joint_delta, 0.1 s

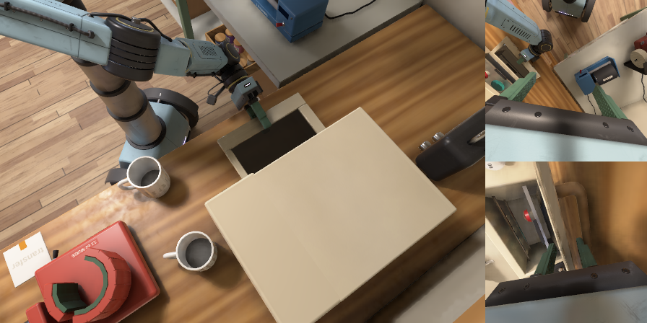R joints 72 -1 -132 59 -148 88 -132, 577 -168 46, 67 -65 -36, -25 25 -93, 39. L joints 108 19 -88 79 -74 101 -118, 480 76 407, 0 0 -100, 0 100 0, 110. Torso joints 450. Camera 603 -556 761, -8 36 -93, 98 20 -1

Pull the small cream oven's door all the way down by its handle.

R514499505543508533511501 L500502500503500500501500
